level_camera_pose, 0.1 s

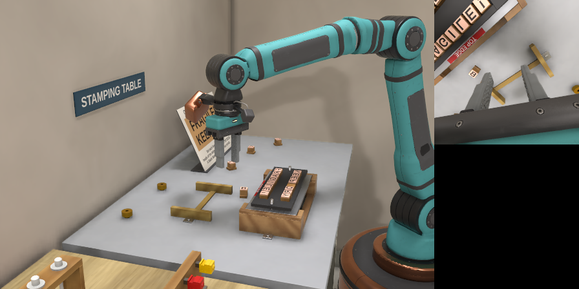R 24 382 1112, 1 100 0, -69 0 -73, 46. Camera 527, 0 29 96, 100 1 0
R506595528501600500431500427046

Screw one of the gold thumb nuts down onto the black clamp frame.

R488597526500600500481500402046
